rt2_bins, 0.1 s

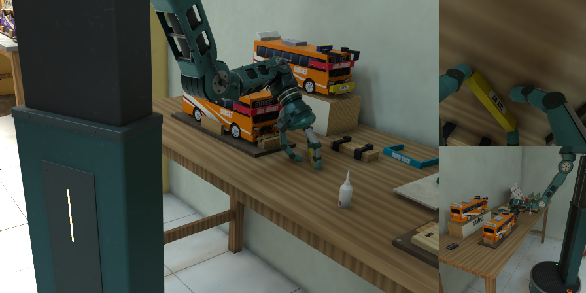R 459 -203 12, 9 -19 -98, 56 82 -11, 79, tips 0 -67 152, 5 3 149, -62 36 152. Base. Camera -679 -536 481, 83 42 -36, 46 -89 3

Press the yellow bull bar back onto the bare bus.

0 128 128 128 128 128 128 131 128 129 128 127 127 128 128 128 128 128 128 128
